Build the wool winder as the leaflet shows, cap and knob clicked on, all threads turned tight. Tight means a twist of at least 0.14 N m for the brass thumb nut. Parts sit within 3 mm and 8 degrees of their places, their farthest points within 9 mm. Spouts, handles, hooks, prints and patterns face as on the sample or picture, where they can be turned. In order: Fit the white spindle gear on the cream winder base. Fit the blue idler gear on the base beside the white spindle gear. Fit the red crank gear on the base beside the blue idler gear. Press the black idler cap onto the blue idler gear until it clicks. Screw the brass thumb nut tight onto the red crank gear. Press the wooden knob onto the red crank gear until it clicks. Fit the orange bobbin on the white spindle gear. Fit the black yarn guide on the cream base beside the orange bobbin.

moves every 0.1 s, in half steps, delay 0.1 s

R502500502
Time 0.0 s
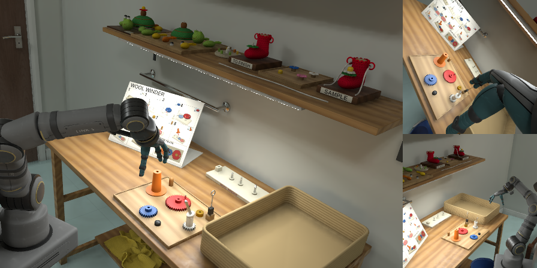C523 R480622479500600500546500589081t513490603i518589604m503590605e396598450

R502496502
R502486502e500486500
R500472502e500472500
R500458502e500458500
R500444502e502452502
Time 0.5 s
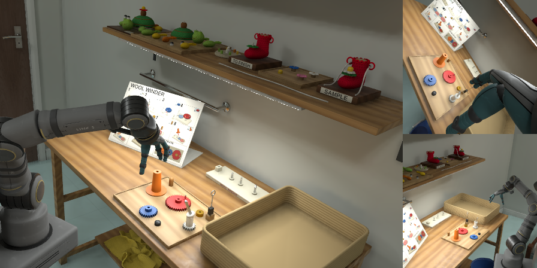C523 R480620479500600500546500589081t513490603i518589604m503590605e396596450

R502438502e504448502
R502442502e502448502
R502448500e502448500
R500450502e500448500
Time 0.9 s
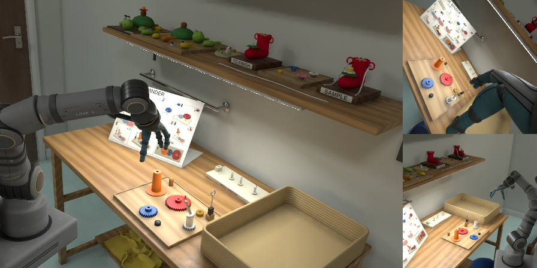C523 R480610479500600500547500589081t513490603i518589604m503590605e397587450

R500448502e500448500
R500448502e500448500
R502448502e500448500
R502450502e500448498
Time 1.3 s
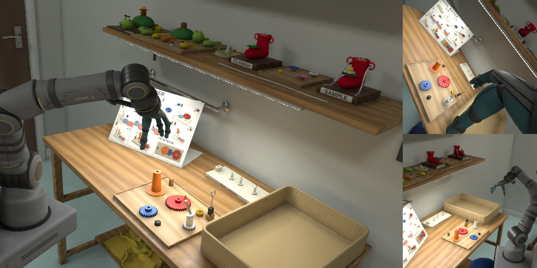C523 R480601479500600500546500589081t513490603i518589604m503590605e396578450

R502448502e500448498
R502448502e500448500
R500448502e500448500
R500450502e500448500
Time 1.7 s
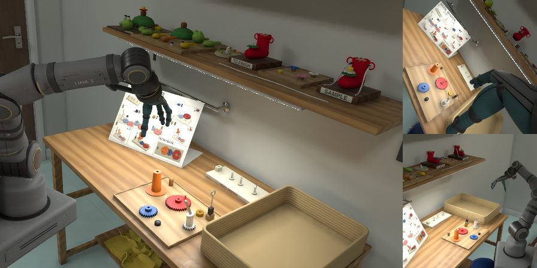C523 R480592479500600500547500589081t513490603i518589604m503590605e397569450

R500456502e498448498
R502468502e496456498
hold
hold
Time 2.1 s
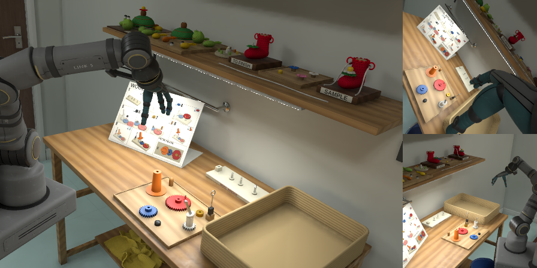C523 R480584479500600500546500589081t513490603i518589604m503590605e396560450

hold
hold
B503500498
B512501493
B525501487
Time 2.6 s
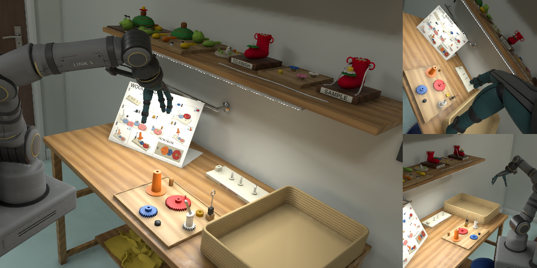C523 R480584479500600500547500588081t513490603i518589604m503590605e396559450

B538502480
B548502474
B556502470
B561502467
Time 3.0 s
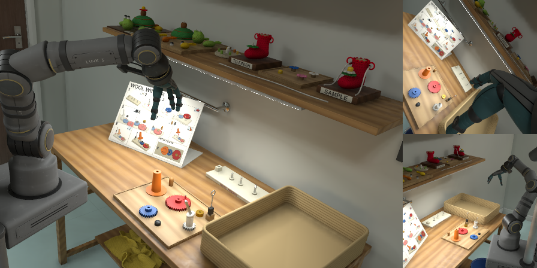C523 R487584487500600500551500586081t513490603i518589604m503590605e402559463

R502500500 B564502465
B565502464
B564501466
B559501468
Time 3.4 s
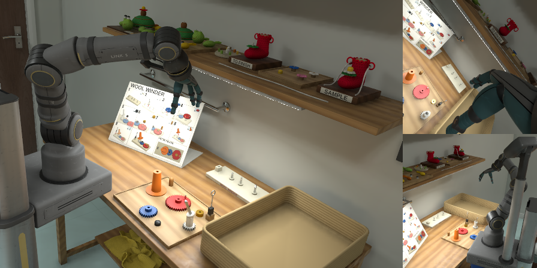C523 R500584500500600500560500580081t513490603i518589604m503590605e413559484

B552502472
B543502477
B532502483
B520501489
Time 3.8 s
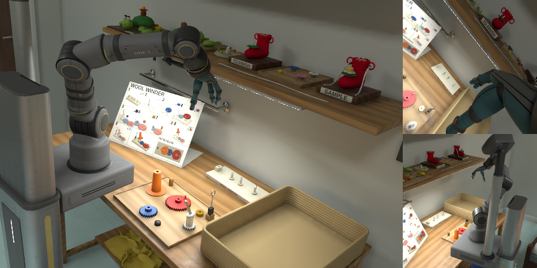C523 R513584510500600500566500575081t513490603i518589604m503590605e424559502

hold
hold
hold
hold
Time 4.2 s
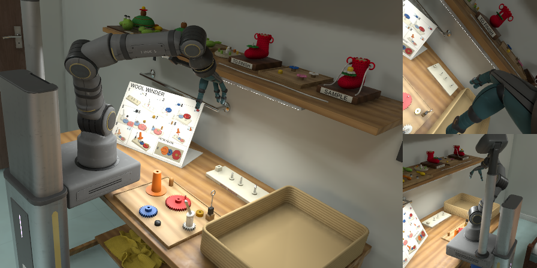C523 R516584512500600500568500573081t513490603i518589604m503590605e427559505

hold
hold
hold
Ri501500500m501500500
Ri502500500
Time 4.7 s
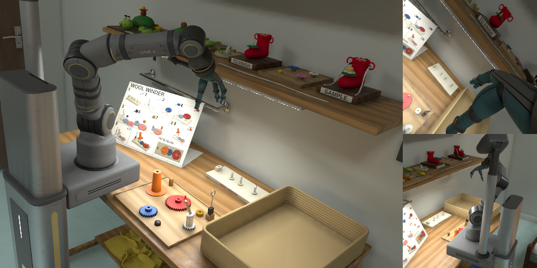C523 R516584511500600500568500573081t513490603i519589604m504590605e427559505

Rm502500500
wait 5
R502502498498504502500
R505508493496514503500
R508516485493528505500e492492513
R511524475491542507500e488490519
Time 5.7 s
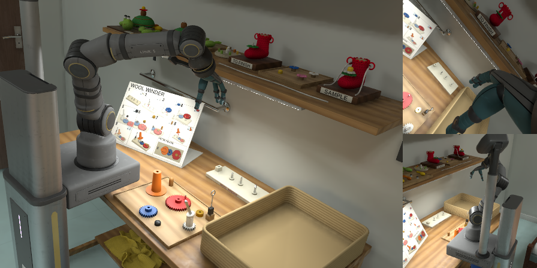C523 R516584511499600499570501572081t513490603i520589604m506590605e427559506

R513532461487558508500e485486526
R514542447483572508500e486482537
R514550433481584506500e486480547
R512560419480594502500e490478553
